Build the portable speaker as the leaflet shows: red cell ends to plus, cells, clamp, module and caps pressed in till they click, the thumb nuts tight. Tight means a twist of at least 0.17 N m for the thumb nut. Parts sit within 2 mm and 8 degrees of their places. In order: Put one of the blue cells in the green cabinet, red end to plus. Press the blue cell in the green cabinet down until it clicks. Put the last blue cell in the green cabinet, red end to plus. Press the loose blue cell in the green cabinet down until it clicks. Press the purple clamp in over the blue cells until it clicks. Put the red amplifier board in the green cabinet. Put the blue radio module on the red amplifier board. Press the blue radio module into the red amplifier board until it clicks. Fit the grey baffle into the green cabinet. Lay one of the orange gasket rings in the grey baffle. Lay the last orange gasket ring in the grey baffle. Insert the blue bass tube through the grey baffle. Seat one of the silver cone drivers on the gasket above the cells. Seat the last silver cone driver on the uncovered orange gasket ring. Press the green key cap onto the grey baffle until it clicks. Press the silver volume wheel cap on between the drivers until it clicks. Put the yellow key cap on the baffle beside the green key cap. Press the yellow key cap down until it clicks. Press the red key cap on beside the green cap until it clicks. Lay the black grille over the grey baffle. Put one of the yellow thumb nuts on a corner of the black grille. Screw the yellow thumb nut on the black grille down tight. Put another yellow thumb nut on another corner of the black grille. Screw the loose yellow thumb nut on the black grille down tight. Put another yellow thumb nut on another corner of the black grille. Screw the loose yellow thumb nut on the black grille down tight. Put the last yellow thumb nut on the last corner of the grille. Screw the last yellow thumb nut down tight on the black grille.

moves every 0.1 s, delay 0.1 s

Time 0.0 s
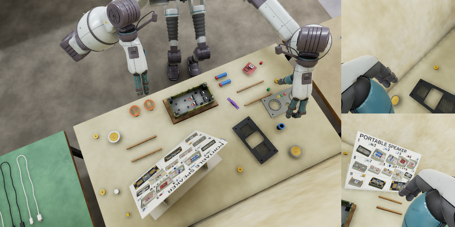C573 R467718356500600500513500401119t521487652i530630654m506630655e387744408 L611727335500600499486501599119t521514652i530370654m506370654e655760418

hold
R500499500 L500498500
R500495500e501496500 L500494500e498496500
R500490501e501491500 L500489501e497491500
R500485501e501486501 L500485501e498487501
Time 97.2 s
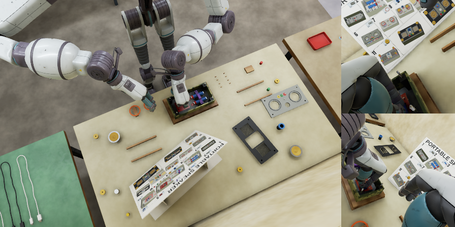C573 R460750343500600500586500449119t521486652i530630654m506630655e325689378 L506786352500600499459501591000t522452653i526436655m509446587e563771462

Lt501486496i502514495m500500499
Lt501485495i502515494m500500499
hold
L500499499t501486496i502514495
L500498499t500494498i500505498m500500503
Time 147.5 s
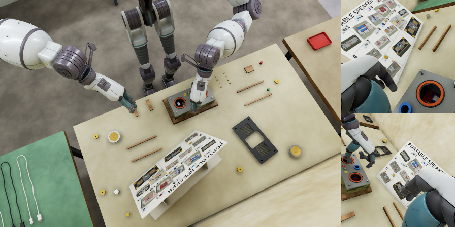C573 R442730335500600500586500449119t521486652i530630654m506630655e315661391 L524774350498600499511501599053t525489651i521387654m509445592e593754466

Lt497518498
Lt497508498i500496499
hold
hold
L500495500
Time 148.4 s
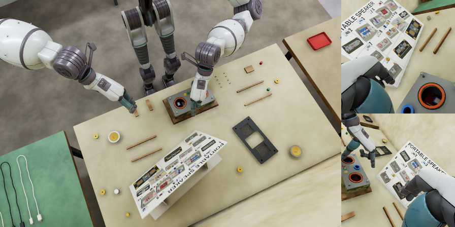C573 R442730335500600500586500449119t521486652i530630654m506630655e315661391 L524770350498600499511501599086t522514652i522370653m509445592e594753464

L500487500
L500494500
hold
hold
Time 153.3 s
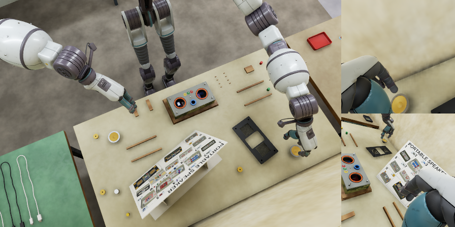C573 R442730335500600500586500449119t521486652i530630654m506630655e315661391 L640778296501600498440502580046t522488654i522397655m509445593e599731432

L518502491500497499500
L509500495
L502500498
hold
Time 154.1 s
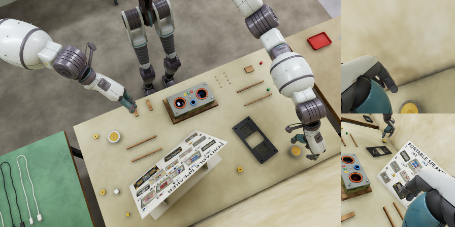C573 R442730335500600500586500449119t521486652i530630654m506630655e315661391 L646779293502600497437503578046t522488654i522397655m509445593e597727426

L500517499
L500523499
L500522499
L500516500
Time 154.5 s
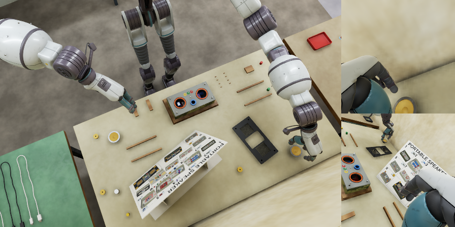C573 R442730335500600500586500449119t521486652i530630654m506630655e315661391 L647787292502600497437503578046t522488654i522397655m509445593e595728424

L500509500
hold
hold
hold
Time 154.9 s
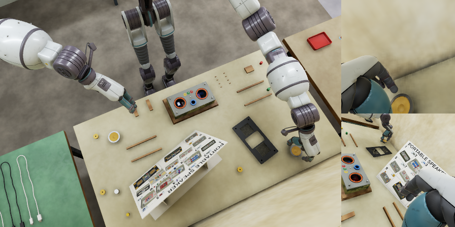C573 R442730335500600500586500449119t521486652i530630654m506630655e315661391 L647790292502600497437503578046t522488654i522397655m509445593e594729424

hold
Lt500498500i500503500
Lt500496500i500505500
hold
Lt500496500i500505500
Lt500496500i500505500
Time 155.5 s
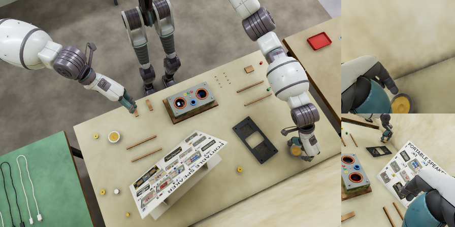C573 R442730335500600500586500449119t521486652i530630654m506630655e315661391 L647790292502600497437503578040t522484654i522402655m509445593e594729424

Li500505500
Lt499496499i500505500
Lt500500499i500501500
Lt500497499i500504499m500500498
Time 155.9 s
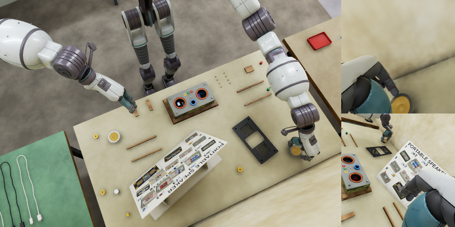C573 R442730335500600500586500449119t521486652i530630654m506630655e315661391 L647790292502600497437503578035t521481653i522406655m509445593e594729424

Lt501493499i501507499m500501496
Lt501491499i501509499
Lm500500496
Lt500490499i501510499m500500496
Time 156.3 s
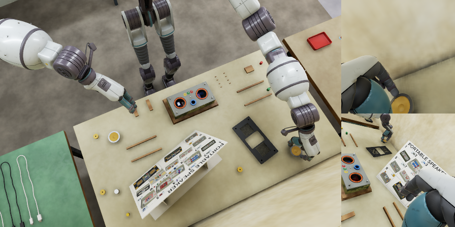C573 R442730335500600500586500449119t521486652i530630654m506630655e315661391 L647790292502600497437503578034t522481653i522407654m509446590e594729424

Lm500500496
Lm500500496
hold
Lm500500496
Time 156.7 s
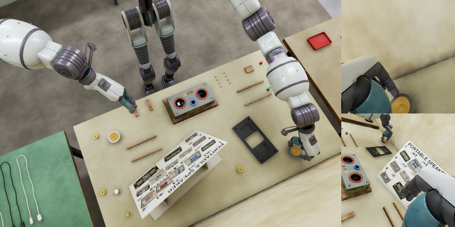C573 R442730335500600500586500449119t521486652i530630654m506630655e315661391 L647790292502600497437503578034t522481653i522408655m509446585e594729424

L499497500
L499491501m500500496
L493485505
L482482512m500499498e511508521
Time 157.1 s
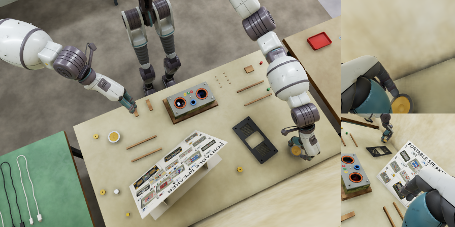C573 R442730335500600500586500449119t521486652i530630654m506630655e315661391 L646787293502600497437504578034t522481653i522408655m509446580e595729426

L471484519500501500500
L464486525500503500500
L459489528500505500500
L457490529501505501500
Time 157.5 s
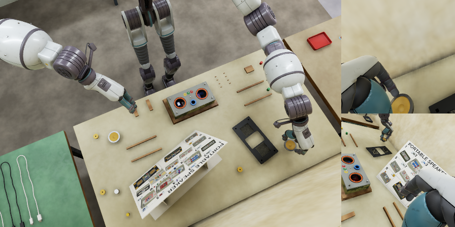C573 R442730335500600500586500449119t521486652i530630654m506630655e315661391 L635782300503600497439505579034t521481653i522408655m509445579e598735436

L457491528501505501500
L458491528501506501500e506508527
L457492528501507501500e506507526
L458491528501506501500e505506523
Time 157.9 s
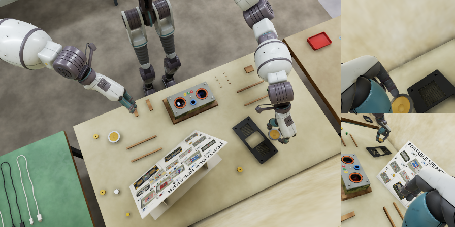C573 R442730335500600500586500449119t521486652i530630654m506630655e315661391 L616778311503600496445505584034t521481653i522408655m509445579e601741450

L457493529502506502500
L458491528501507501500
L457491528501507501500
L457492529501507501500
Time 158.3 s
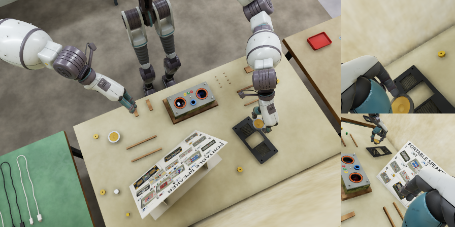C573 R442730335500600500586500449119t521486652i530630654m506630655e315661391 L597774323503600496453505588034t521481653i522408655m509445579e602744461

L457491528501507501500
L457491528501507501500
L457491528501507501500e501502511
L457491528502507501500e501502509
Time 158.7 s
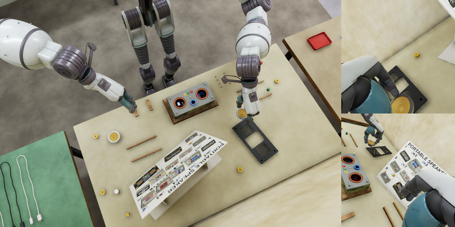C573 R442730335500600500586500449119t521486652i530630654m506630655e315661391 L576770337502600496464504593034t521481653i522408655m509445579e602747470

L458491528501506500500e499503507
L457491528501506500500
L457491528501507501500
L456491527501507501500
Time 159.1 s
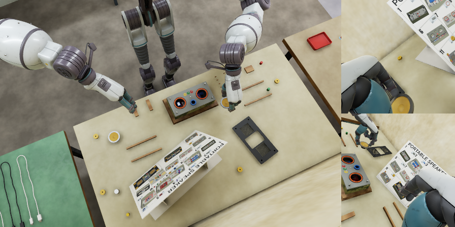C573 R442730335500600500586500449119t521486652i530630654m506630655e315661391 L557766349502600496473504596034t521481653i522408655m509445579e601749473

L457493527501506501500t502490500m500499500
L458497528501505500500
L465506523501504500500
L478517513501504501500
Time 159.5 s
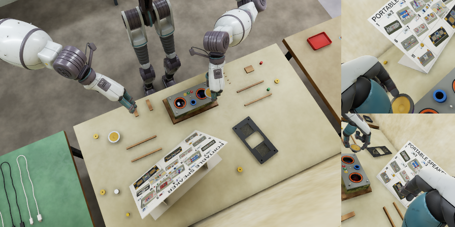C573 R442730335500600500586500449119t521486652i530630654m506630655e315661391 L541764359502600497480504598035t522481653i522408655m509444579e598752474

L490522506501503501500
L498519502501502500500
L500512500
Lt499490499
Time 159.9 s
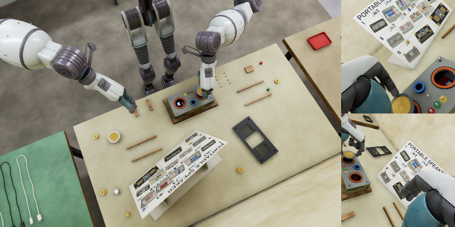C573 R442730335500600500586500449119t521486652i530630654m506630655e315661391 L535771362501600498484503599035t523481654i522408655m509444579e595755478

hold
hold
hold
L500501500499500501500
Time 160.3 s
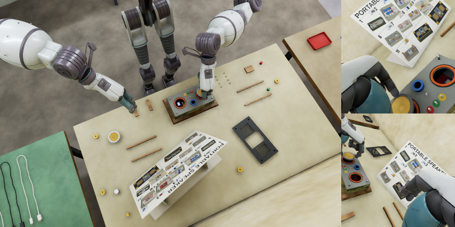C573 R442730335500600500586500449119t521486652i530630654m506630655e315661391 L535773362501600498484502599035t522480654i522407655m509444579e595755478

L501503500
L501504501499500501500
L500504500500500502500e503497504
L500504500e503497503
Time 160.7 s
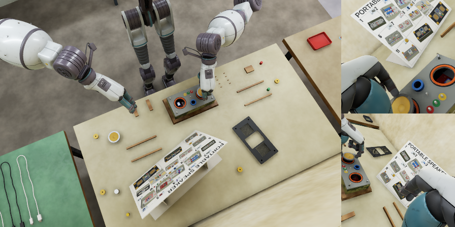C573 R442730335500600500586500449119t521486652i530630654m506630655e315661391 L535774362500600496484503599035t522480654i522407655m509444579e595755480

L501504500e501499503
L500506501e500502504
L500505500499500500500
L500505500
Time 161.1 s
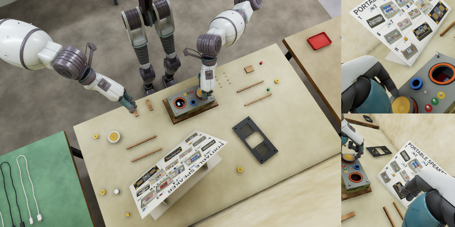C573 R442730335500600500586500449119t521486652i530630654m506630655e315661391 L535776362499600497484503599035t522480654i522407655m509444579e596755481

L500505500
L500504500
L500503500
L500500500
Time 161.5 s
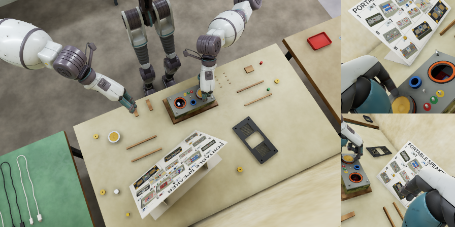C573 R442730335500600500586500449119t521486652i530630654m506630655e315661391 L535777362499600496484503599034t522480654i522407655m509444579e595755482

hold
hold
hold
hold
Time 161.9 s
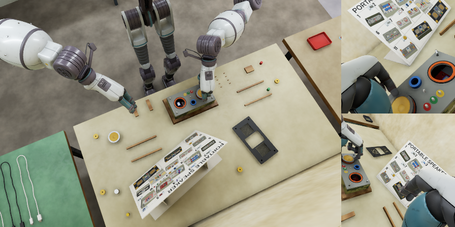C573 R442730335500600500586500449119t521486652i530630654m506630655e315661391 L535777362499600496484503599034t521480654i522407655m509444579e595755482

hold
Lt501495499i501505499
Lt501500500i500501500
Lt500501500i500499500
L500499500
Lt500501500i500499500
Lt500502500i500497500m500500501
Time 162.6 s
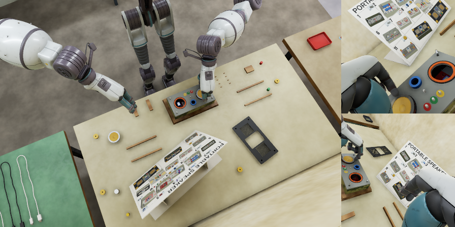C573 R442730335500600500586500449119t521486652i530630654m506630655e315661391 L535777362499600496484503599036t522482653i522406655m509444579e595755482

Li500496500m500501506
Lt500501500m500502509
Lm500502509
Lt500499500m500500507
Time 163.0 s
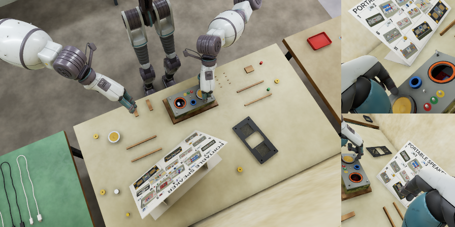C573 R442730335500600500586500449119t521486652i530630654m506630655e315661391 L535777362499600496484504599039t522483653i522403655m509445584e595755482

Lm500500505
hold
hold
L500499500
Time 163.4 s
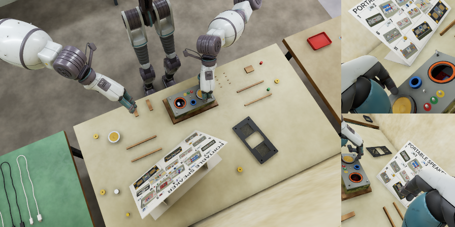C573 R442730335500600500586500449119t521486652i530630654m506630655e315661391 L535777362499600496484504599038t522482653i522402655m509446592e595755482

hold
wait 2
Rm500499500
Ri497500500m500482500
Ri494500500m500450485
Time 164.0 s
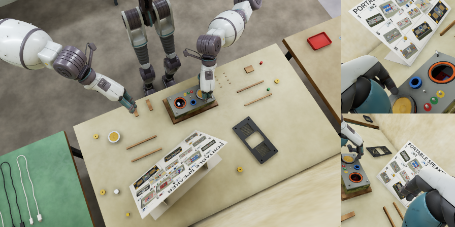C573 R442730335500600500586500449119t521486652i529630654m506625655e315661391 L535777362499600496484504599038t522482653i522402655m509446592e595755482

Ri493500499m502434457
Ri495500499m503448443
Rm503477457
Lm500500501
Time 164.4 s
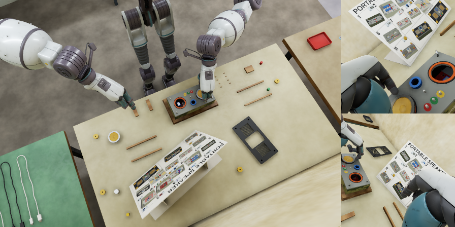C573 R442730335500600500586500449086t521486652i522629653m508557604e315661391 L535777362499600496484504599038t522482653i522402655m509446592e595755482

Rm500499494
hold
hold
hold
R497508496500502500500t500503501i500489502 L500494500
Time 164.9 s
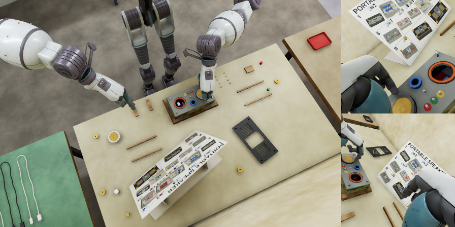C573 R442730335500600500586500449085t521486652i522629653m508555593e315661391 L535777362499600496484504599038t522482653i522402655m509446593e595755482

R493518491500505500500t500507501i500486502 L502487501
R489529485500509500500t500510501i500485501 L509481507
R486537482499513499500t500510500i500489500 L518478514501501500500
R485540481499515499500t500510500i500490500 L527477522501505500500
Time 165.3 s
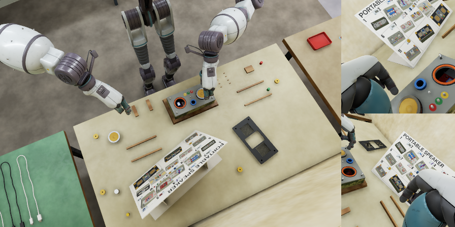C573 R438741329501600500579499438066t522497653i522611654m508555593e315663391 L539770365499600496485503599038t522482653i522402655m509446593e599752484

R485540480499516500500t500510500 L533477527501508499500
R486541480498517500500t499511500i499495500 L536479529501511499500
R485542479498517500500t500501500i500498500 L537479528502512500500
R484542479498516500500t500508500i500489500m500500498 L537479528502513500500
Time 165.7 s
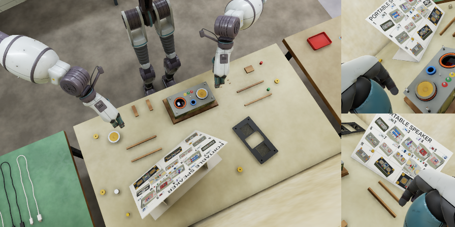C573 R432759320501600499561498421051t521508653i521604654m508555593e316669389 L553760378500600498500502600038t522482653i522402655m509446593e614734499

R485540479498516500500t500501500i500499500m500499500 L535480528501513500500e533437542
R487537482499514501500t500505500m500500501 L532482525501511500500
R489531485499511501500m500500501 L528484521501508500500
R491524488499507501500 L521488516501506500500
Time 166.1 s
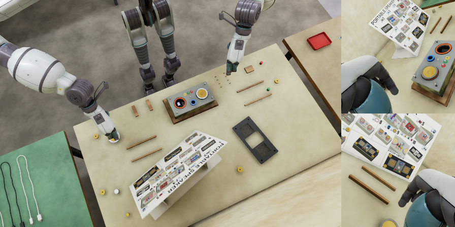C573 R426775312501600498544498410046t521512653i521603654m508554593e318678386 L567752389501600499516501599038t522482653i522402655m509446593e626710515

R494516491498505500500 L515492511
R497509496 L508496506501502501500
hold
R500500500500500501500 L501500500
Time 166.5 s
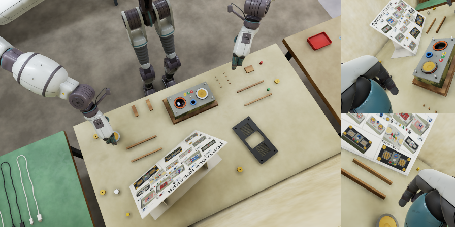C573 R424779310501600496540496409046t521512653i521603654m508554593e319681386 L570750392501600500520500598038t522482653i522402655m509446593e628701520

hold
hold
R500509498
R501518497
